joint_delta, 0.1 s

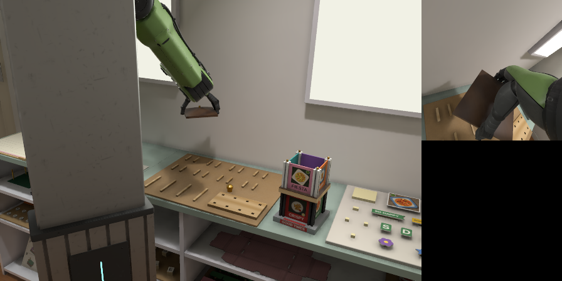R joints 11 39 85 -105 96, 413 -527 248, -2 -2 -100, -28 -96 3, 96, tips 15 -21 118, 21 114 119, 4 114 121, -12 113 118. Torso joints 877. Base. Camera -924 113 685, 83 -43 -35, -45 -89 1

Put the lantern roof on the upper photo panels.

R498500502500503500t498505502i499494502m501496501r500497501 B500500500
